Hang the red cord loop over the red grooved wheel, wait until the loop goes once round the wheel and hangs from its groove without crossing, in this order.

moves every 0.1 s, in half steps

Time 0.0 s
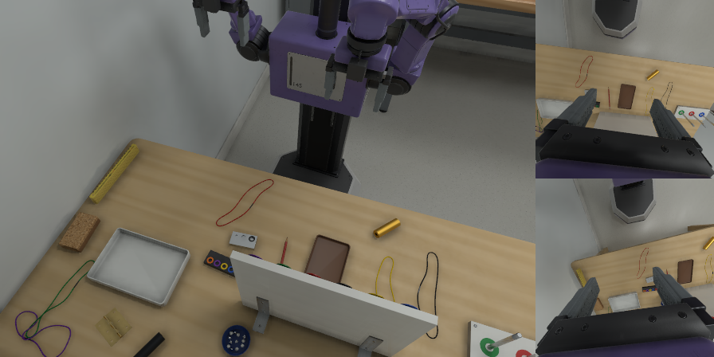C555 R471625443500600500592500462094e461614515 L542633395500600500592500462094e592615451

hold
L497504500
L493512501
L480526501500502500500
L469540504
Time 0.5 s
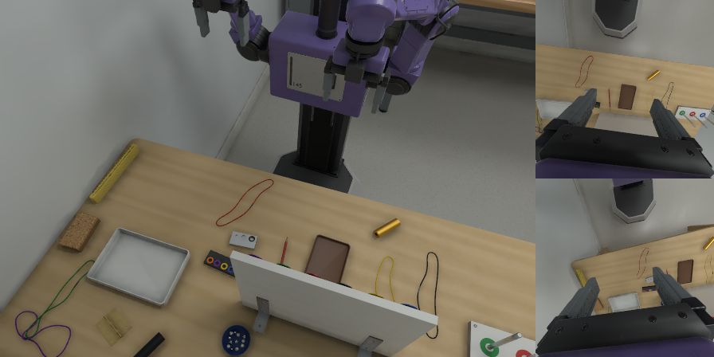C555 R471625443500600500592500462094e461614515 L541634395500600500592500462094e592615451

L451558505500504500500
L437574507500504500500
L424586508500506500500
L417592509500506500500
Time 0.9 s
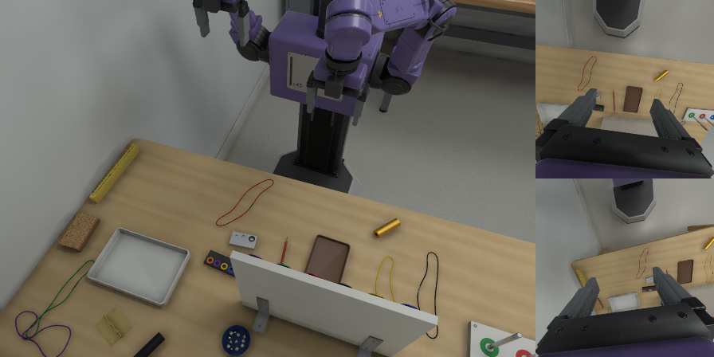C555 R471625443500600500593500462094e461614515 L533644396500600500592500460094e590616450

L412594508498506501500
L412596508498506501500e459516480
L412598508498506501500
L414598508501506502500
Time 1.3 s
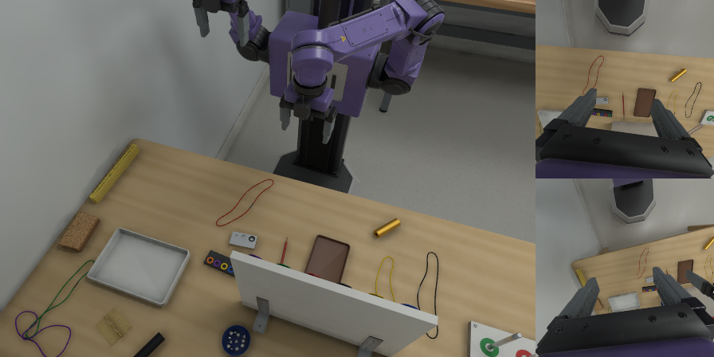C555 R471626444500600500593500462094e461614515 L519659397501600500590499457094e583618447

L417600509501506502500
L422604507498506501500
L427608508498506501500
L432610507
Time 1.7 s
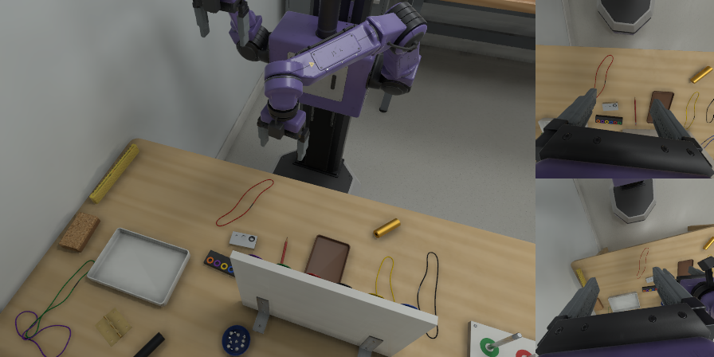C555 R471625443500600500593500462094e461614515 L504678399501600500588499453094e574622444

L437614507500504503500
L441616506498504501500
L444616506498504501500
L447614506500504500500e451546477
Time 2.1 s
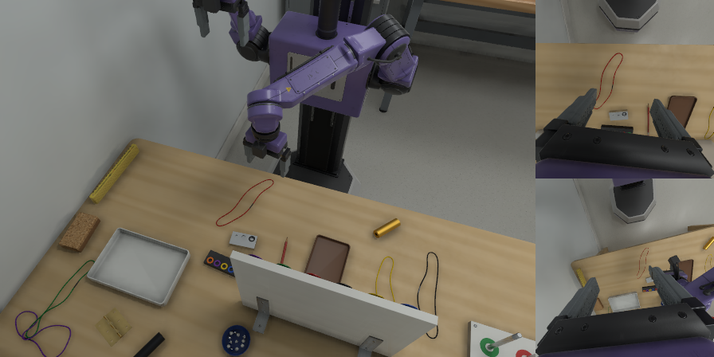C555 R471625443500600500593500462094e461614515 L494697400501600500587499451094e565628442

L453604504
L460592503501504502500
L470572502
L480550501
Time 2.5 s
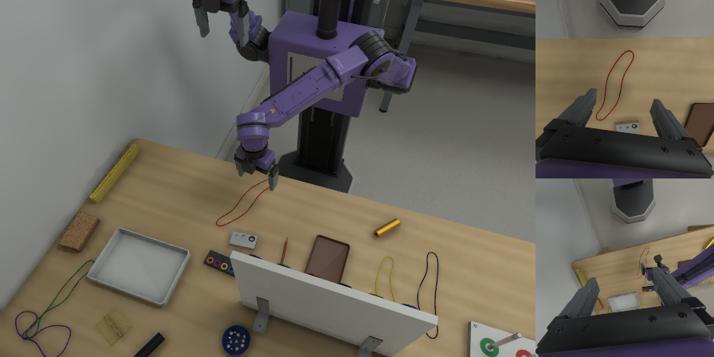C555 R471626443500600500592500462094e461614515 L487713400501600501586500449094e558636438

L489530502498500501500
hold
hold
hold
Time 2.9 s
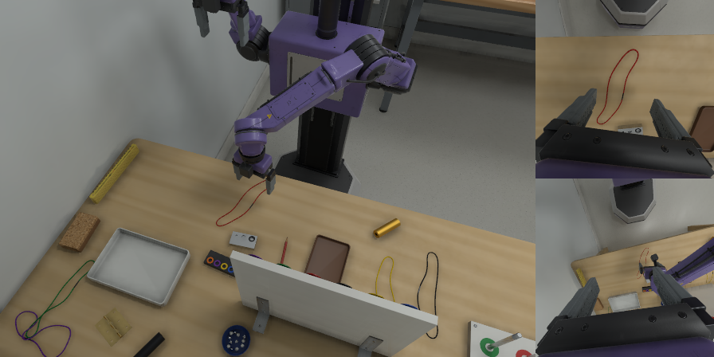C555 R471625443500600500593500462094e461614515 L486717401500600500586500449094e557637438

hold
L500506500500500500491
L500516500500500500467
L500530500
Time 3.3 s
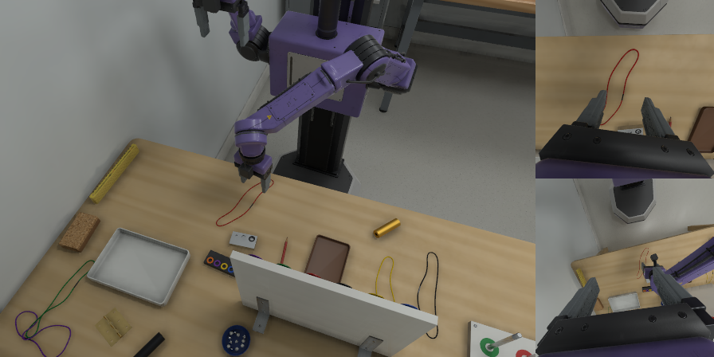C555 R471625444500600500593500462094e461614515 L486719401500600500586500449061e556638438

L500542500500502500474
L500552500e498518483
L501556502500502500487e500524476
L501558502e500526476
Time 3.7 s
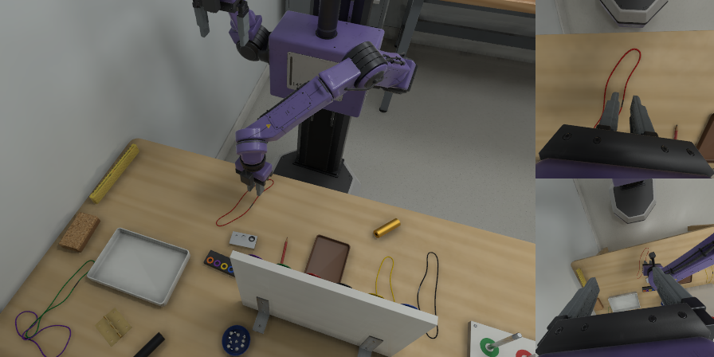C555 R471626443500600500593500462094e461614515 L486727401500600500586500449022e556640435

L501558502
L500552500
L500546500
L500536500
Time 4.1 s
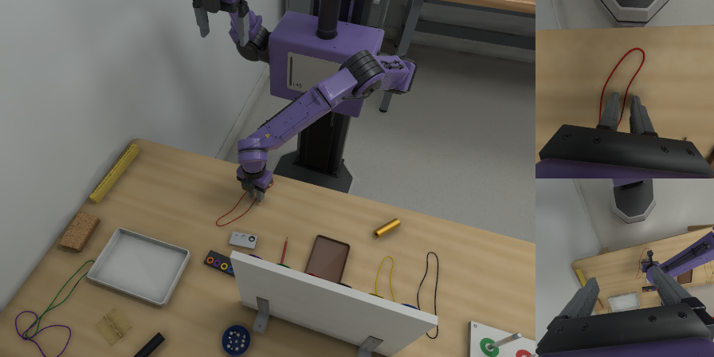C555 R471625443500600500593500462094e461614515 L486735401500600500586500449022e555644433

L500528500
L500518500
L500512500
hold
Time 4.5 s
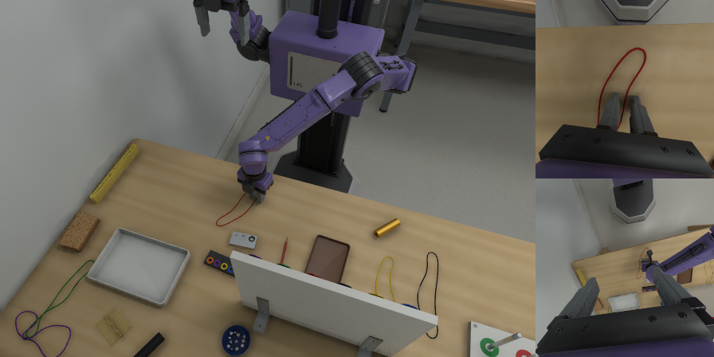C555 R471625444500600500592500462094e461614515 L486737401500600500586500449022e554646433

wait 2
L500506500
L500500500
hold
L500498500
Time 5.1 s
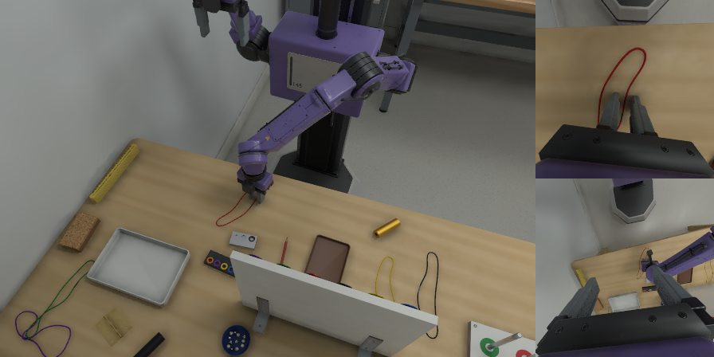C555 R471626443500600500593500462094e461614515 L486737401500600500586500448022e554645433

hold
L500498500500500500478
hold
hold
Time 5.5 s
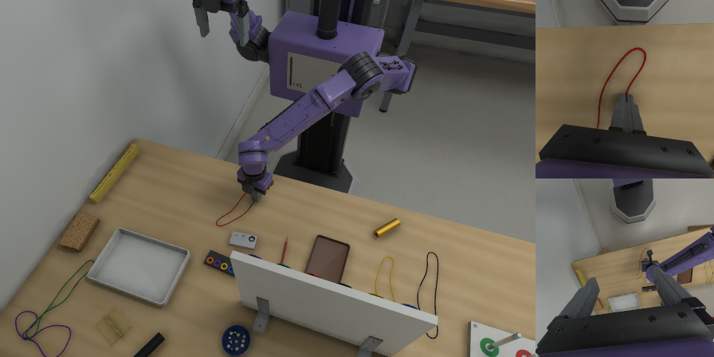C555 R471625443500600500593500462094e461614515 L486737401500600500586500448002e554645433

hold
L500498500
L500492500497500500500
L500482500496502498500
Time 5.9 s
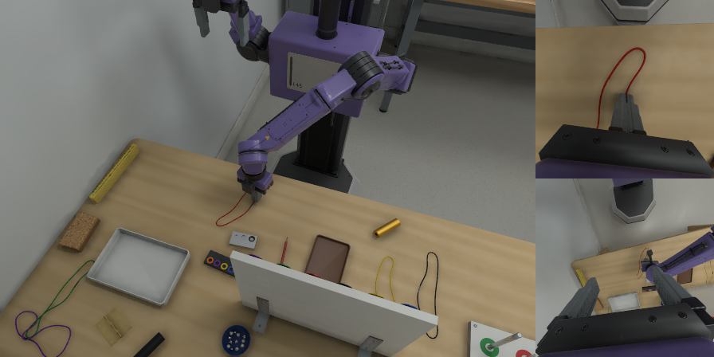C555 R471626443500600500593500462094e461614515 L486736401500600499586500448001e554645433

L500470500493504498500
L500458500492506497500e508478512
L502446499489508496500e514476509
L505432496483510493500e516470512
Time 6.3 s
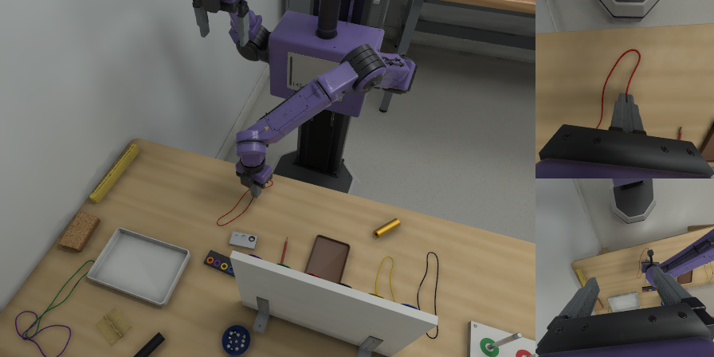C555 R471626443500600500593500462094e461614515 L486729400502600494584495446001e555642435

L508420491479514491500
L509408486475518490500
L510400484472520490500
L511394480468522488500
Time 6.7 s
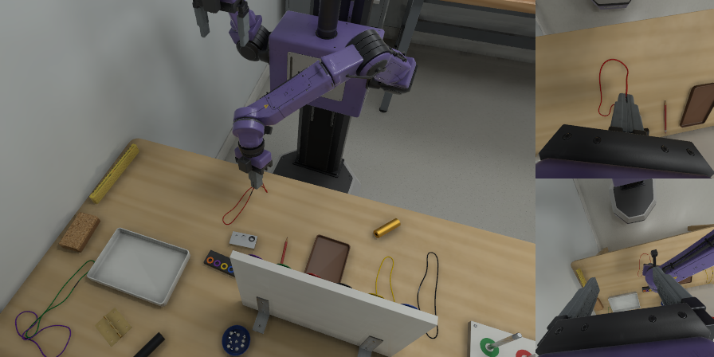C555 R471626443500600500593500462094e461614515 L487714398506598480577483439001e557635439

L513394475465522488500e514458543
L516394473463524485500e522464531
L518396469463524485500e527468525
L519396464461524486500
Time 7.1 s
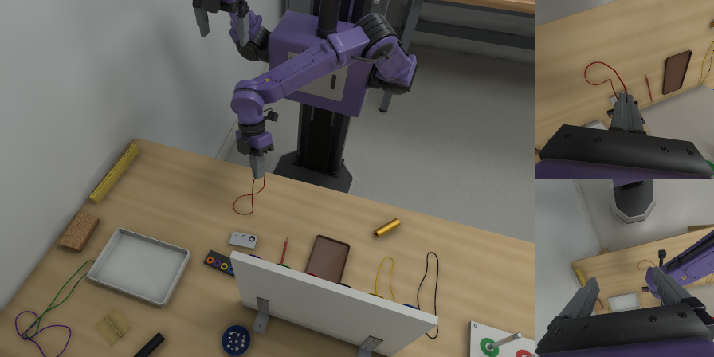C555 R471626443500600500593500462094e461614515 L490697394509591459567464435001e561629445

L521398460461526486500
L524402458461526486500e531470523
L527404452461526486500e539474508
L529408448461524486500e542478503
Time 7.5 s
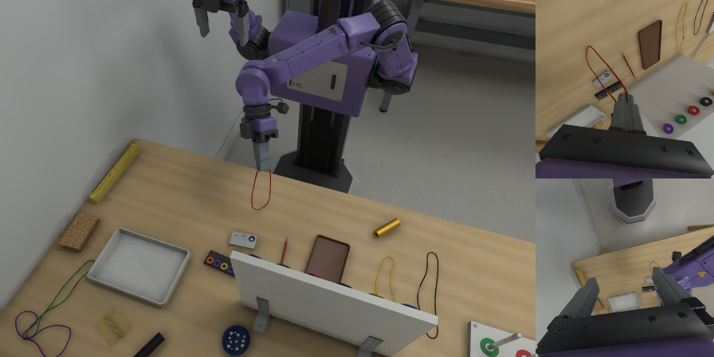C555 R471625444500600500593500462094e461614515 L494680386507579439553445436001e566623449

L532410443461524486500e542478506
L534418439461524486500e542478509
L537424433461526486500e545480506
L540434428460526485500e547482502
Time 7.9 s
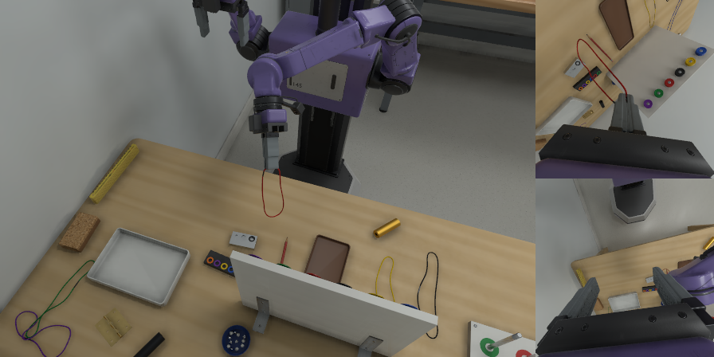C555 R471625444500600500593500462094e461614515 L499667376503563422539428443001e573620450

L544444422460526485500
L545454418461526486500
L548464415461526486500
L549474413461526486500e549496484
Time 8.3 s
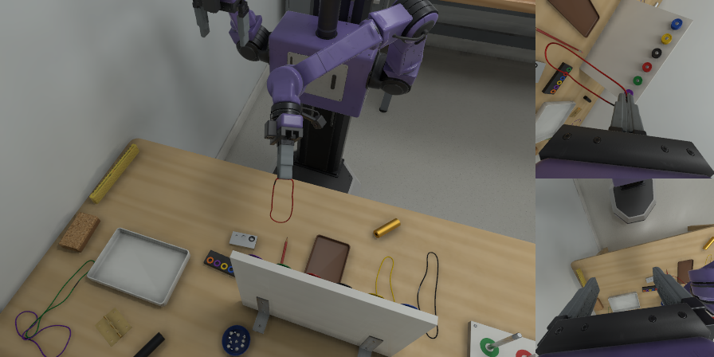C555 R471625443500600500593500462094e461614515 L507659362495544410525414456001e581618449

L550482408461526486500e547502478
L553492406461526486500e544506472
L555498405461526486500e545512466
L553500406463524488500e545518458
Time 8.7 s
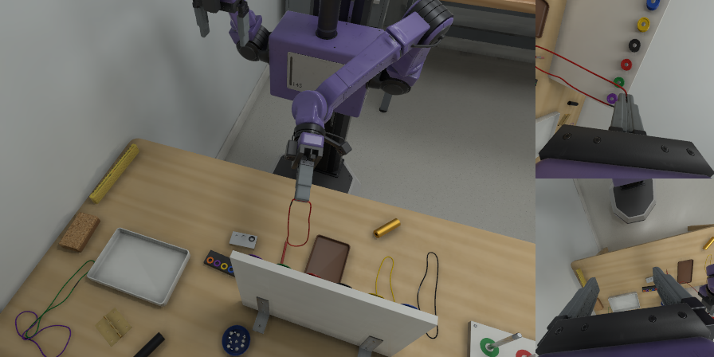C555 R471626443500600500593500462094e461614515 L515657346484524404512404474001e589618445

L550502411465524488500
L547502420468522488500
L542502426470520489500
L537502439475516493500
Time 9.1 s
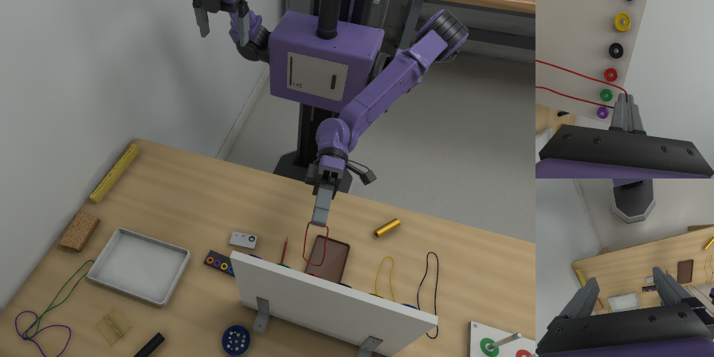C555 R471625443500600500593500462094e461614515 L522658333473508404504401490001e597622437

L530502450479514494500
L521502463485510495500
L515500474489508496500
L510500484493504498500
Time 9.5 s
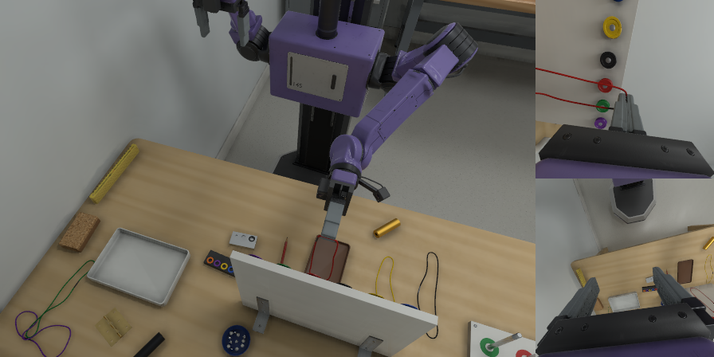C555 R471625443500600500593500462094e461614515 L526658327468501405500400499001e602627432

hold
hold
hold
hold
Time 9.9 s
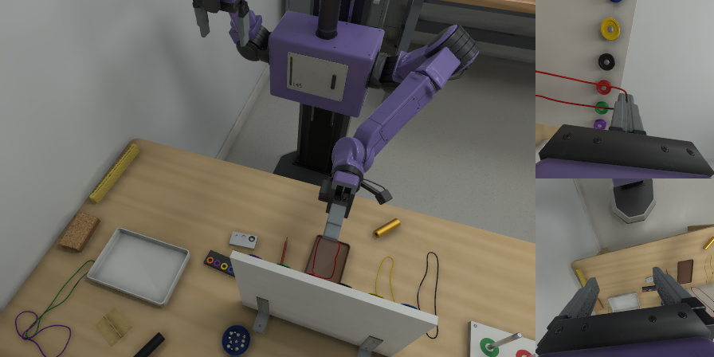C555 R471625443500600500593500462094e461614515 L526658326467500405500400500001e603628431

hold
hold
hold
hold
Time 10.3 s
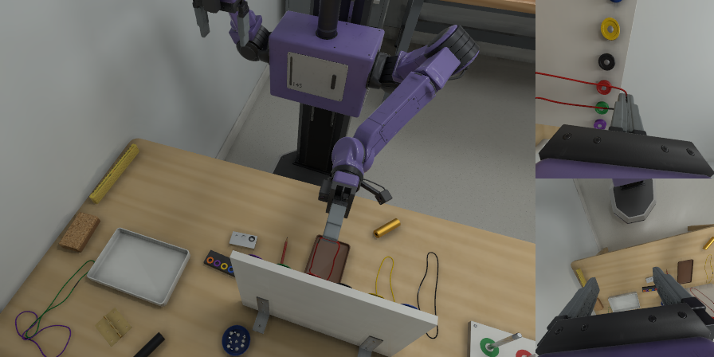C555 R471625443500600500593500462094e461614515 L526658326467500405500400500001e603628431

hold
hold
hold
hold
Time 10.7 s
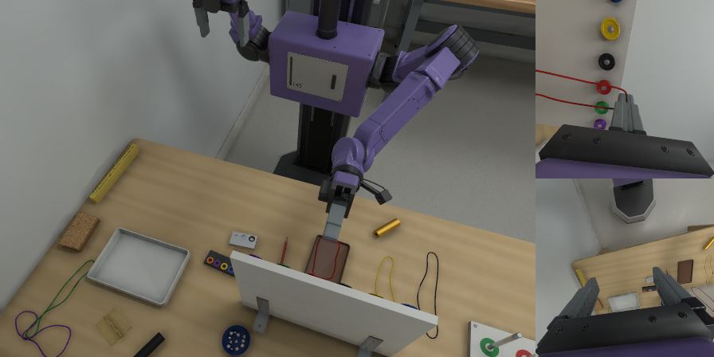C555 R471626443500600500593500462094e461614515 L526658326467500405500400500001e603628431

hold
hold
hold
hold
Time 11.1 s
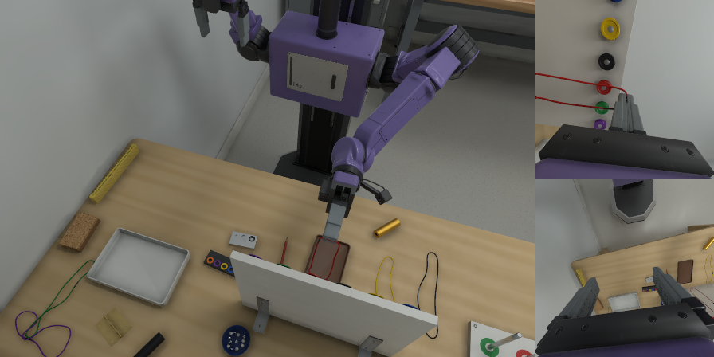C555 R471626443500600500593500462094e461614515 L526658326467500405500400500001e603628431

L496502493
L491506481
L483510465
L476512452
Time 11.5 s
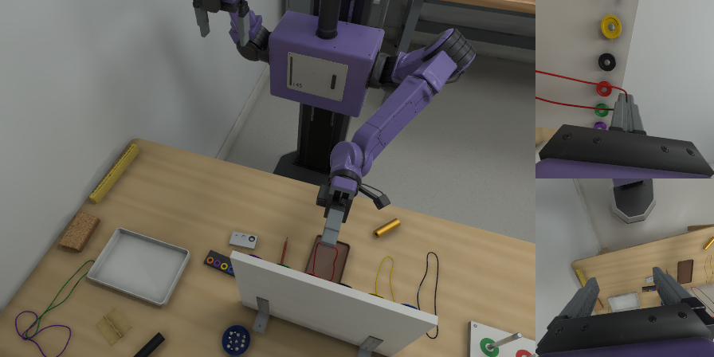C555 R471625444500600500593500462094e461614515 L525659323467500405500400500001e601629429

L474514446
L477512446
L481510453
L484506461499500498500
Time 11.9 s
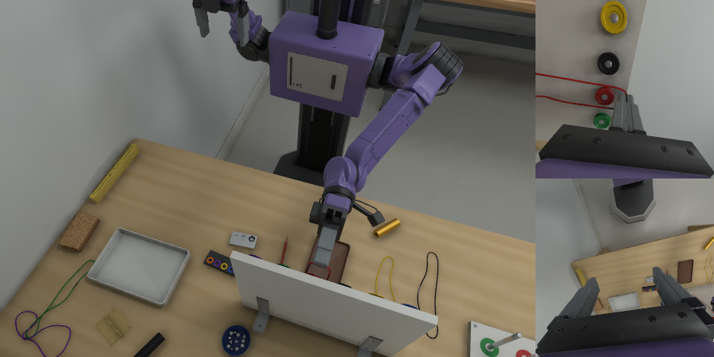C555 R471626443500600500593500462094e461614515 L521661315467500405500400500001e594634424

L486504472496500493500
L489502481495500486500
L488502492492500475500
L486502499488500465500
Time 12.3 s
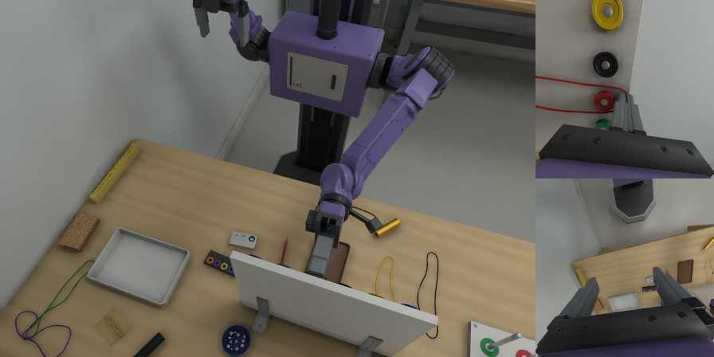C555 R471626443500600500593500462094e461614515 L519662311467500405494400502001e590636423

L483502504486500459500
L484502506485500455500
L484502506485500455500
L485502508485500455500
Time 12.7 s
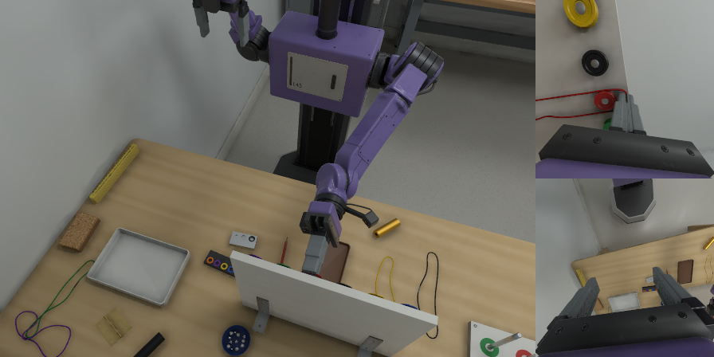C555 R471626443500600500593500462094e461614515 L516662311467500405470405511001e584635425

L485504508485500455500
L487504509485500455500
L491506511485500455500
L492506512485500455500
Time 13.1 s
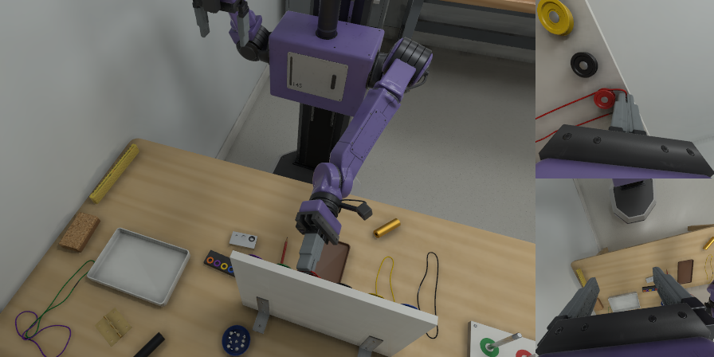C555 R471626443500600500593500462094e461614515 L514663313467500406447418519001e578633428

L493508514485500455500
L493508514485500455500
L495510512486498457500
L494512511486498457500
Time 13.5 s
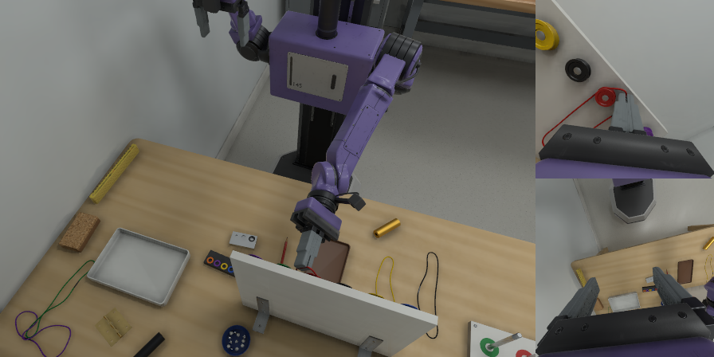C555 R471626443500600500593500462094e461614515 L513664315467500406427436525001e573632432

L494514508485500455500
L495516507485500455500
L495518504485500455500
L495522504486500457500
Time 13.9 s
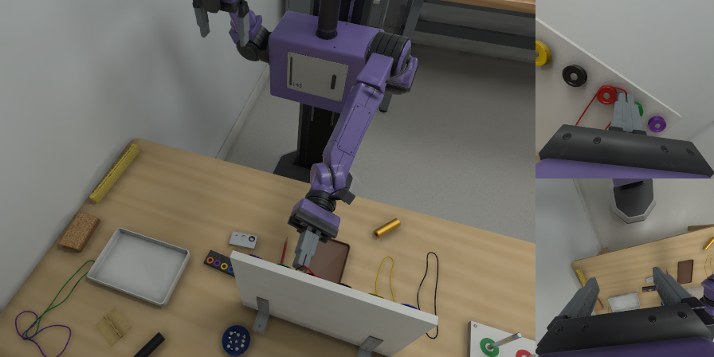C555 R471625443500600500593500462094e461614515 L512667316467500405413462530001e568632434

L497526503486500457500e483510502
L498532501486500459500e489510496
L500536500486500462500e495512488
L503538497488500465500e500514484
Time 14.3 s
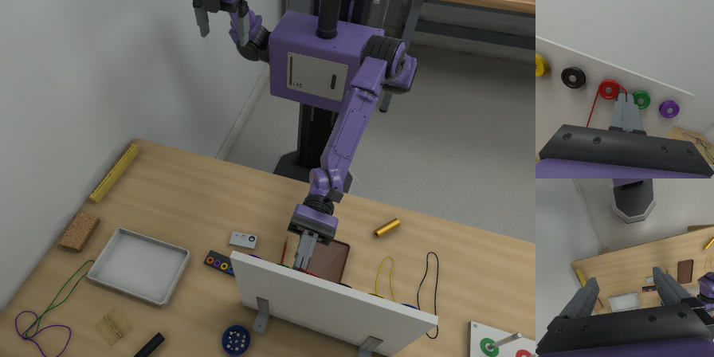C555 R471625443500600500592500462094e461614515 L512671316467500406407483532001e565634434

L503538495491500471500e501516483
L505536490493500480500
L508530485495500486500
L511524480
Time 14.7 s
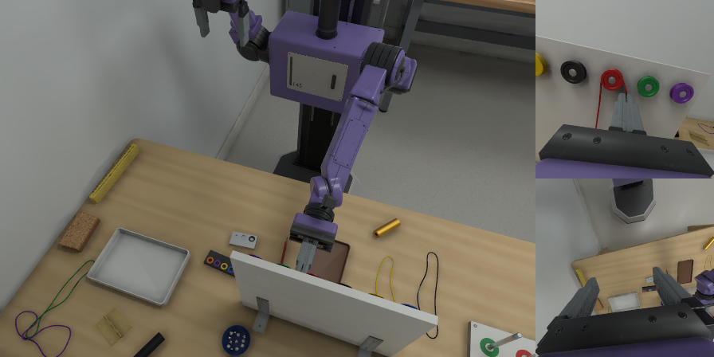C555 R471625443500600500593500462094e461614515 L512678315467500405406498533001e565637431

L513514481
L512506487
L509502492
hold
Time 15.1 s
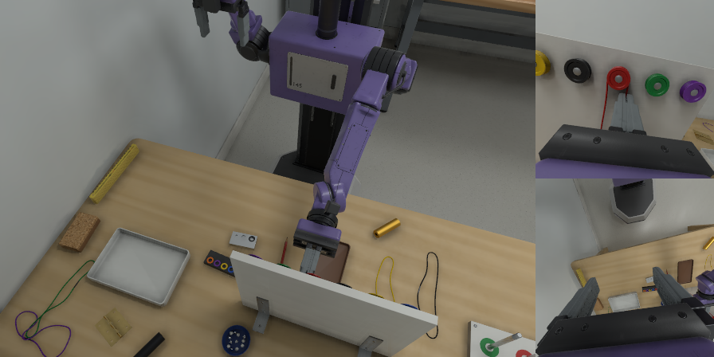C555 R471626443500600500593500462094e461614515 L514679312467500405405500533001e566638429

hold
hold
hold
hold
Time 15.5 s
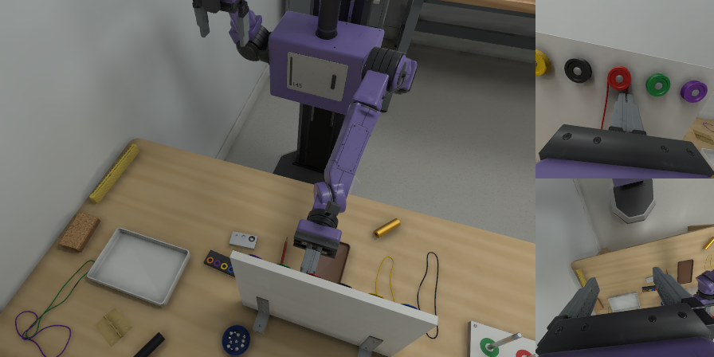C555 R471626443500600500593500462094e461614515 L514679312467500405405500533001e566639429

hold
hold
hold
hold
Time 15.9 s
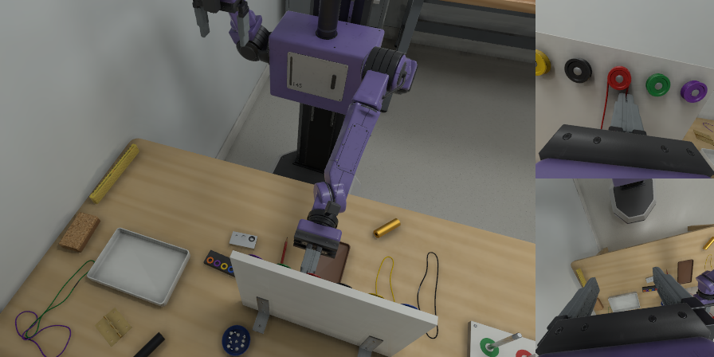C555 R471626443500600500593500462094e461614515 L514679312467500405405500533001e566639429

hold
hold
hold
L500498500500500500513
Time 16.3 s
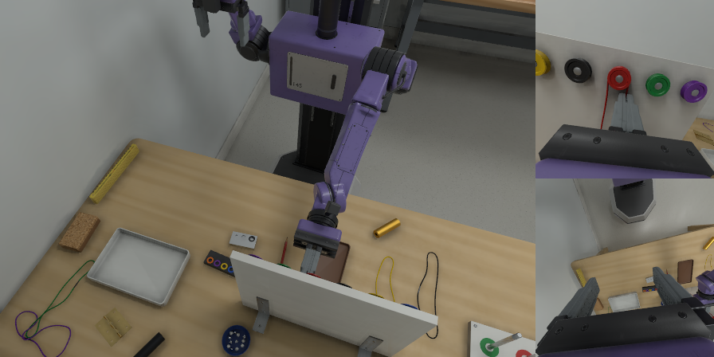C555 R471626443500600500593500462094e461614515 L514679312467500405405500533001e566639429

hold
hold
L501500502
hold
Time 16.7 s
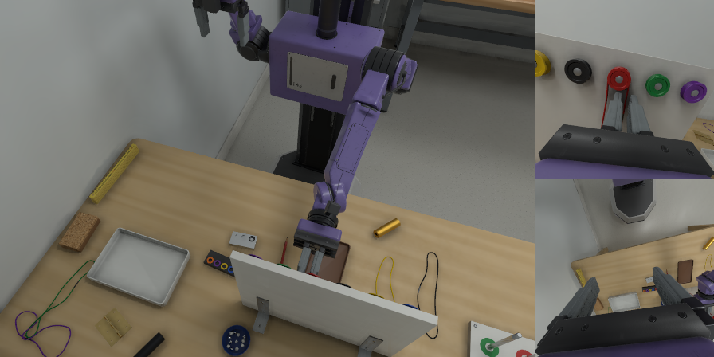C555 R471626443500600500593500462094e461614515 L514679312467500405405500533014e566638429

L502500506
L503500513500500500510
L511498530
L518496548500500500529
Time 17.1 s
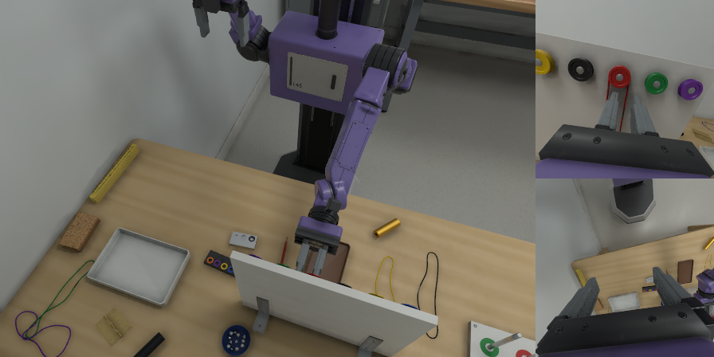C555 R471626443500600500593500462094e461614515 L515679315467500405405500533039e566637430

L529490567
L537486582500500500530
L542482591
L542482591500500500512
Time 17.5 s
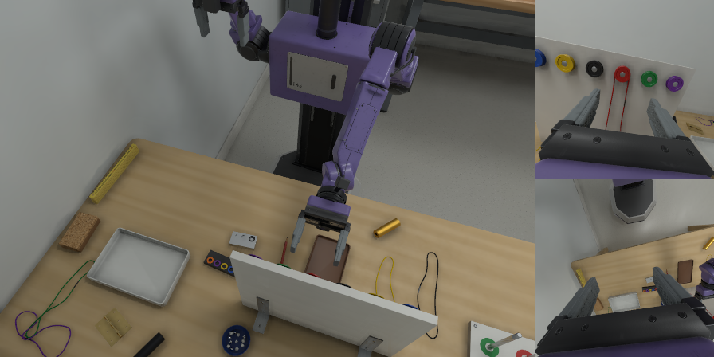C555 R471626443500600500593500462094e461614515 L521677328467500405405500533094e570628438

L534484576
L526488557
L516494534
hold
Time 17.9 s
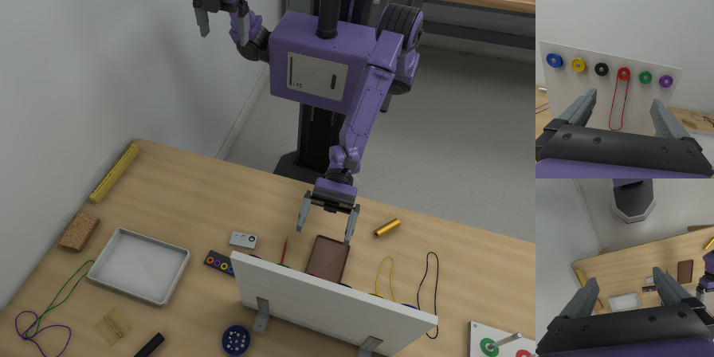C555 R471625444500600500593500462094e461614515 L526675337467500405405500533094e574622446

hold
hold
hold
hold
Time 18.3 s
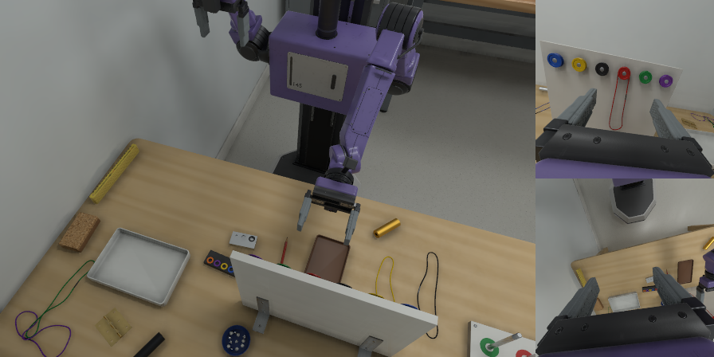C555 R471626443500600500593500462094e461614515 L526675337467500405405500533094e574621446

hold
hold
hold
hold
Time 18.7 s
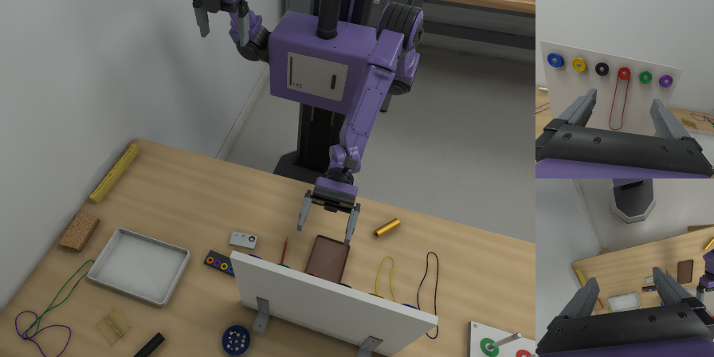C555 R471626443500600500593500462094e461614515 L526675337467500405405500533094e574621446

hold
hold
hold
hold
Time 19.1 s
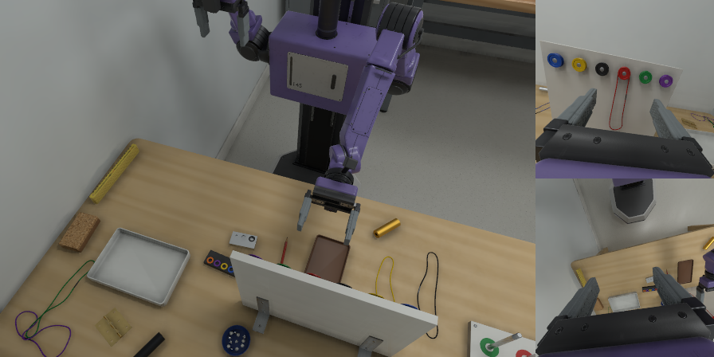C555 R471625443500600500593500462094e461614515 L526675337467500405405500533094e574621446

hold
hold
hold
hold
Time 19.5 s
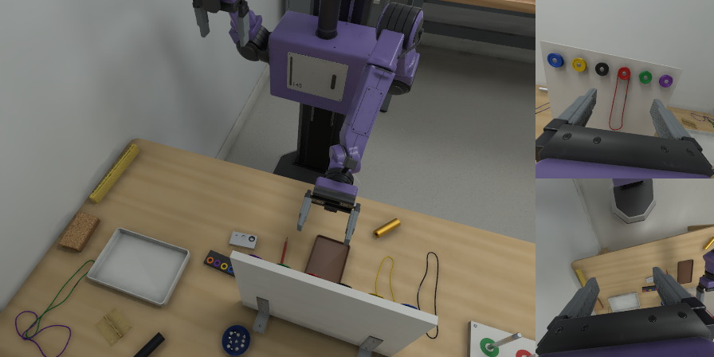C555 R471625443500600500593500462094e461614515 L526675337467500405405500533094e574621446

hold
hold
hold
hold
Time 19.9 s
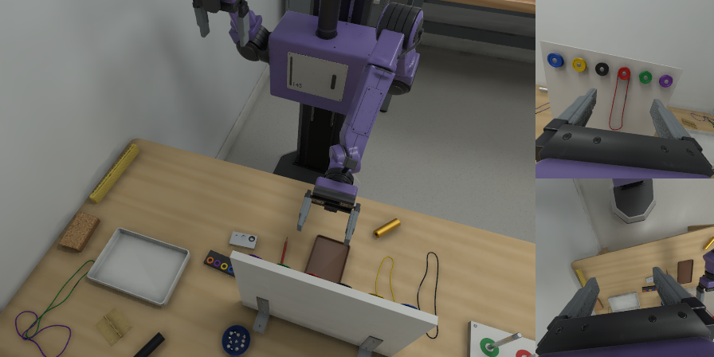C555 R471626443500600500593500462094e461614515 L526675337467500405405500533094e574621446

hold
hold
hold
hold
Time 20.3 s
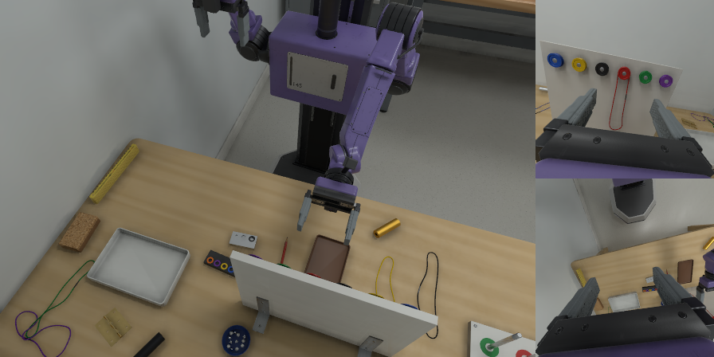C555 R471625443500600500593500462094e461614515 L526675337467500405405500533094e574621446

done
